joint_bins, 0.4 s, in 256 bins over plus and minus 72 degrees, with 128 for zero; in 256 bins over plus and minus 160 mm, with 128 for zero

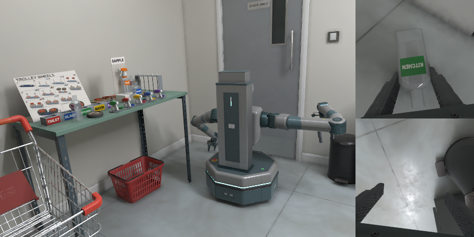R joints 84 103 -73 128 -89 107 -35, 297 -593 423, -10 -17 -98, 86 -51 0, 126. L joints 59 55 -103 76 -147 46 -78, 639 590 21, 41 38 -83, 68 -73 0, 58. Torso joints 95. Base. Camera -1966 -726 1222, 80 54 -26, 54 -84 -8

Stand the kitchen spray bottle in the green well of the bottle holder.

128 128 128 128 128 128 128 252 132 132 128 135 130 133 126 110 128 128 128 128
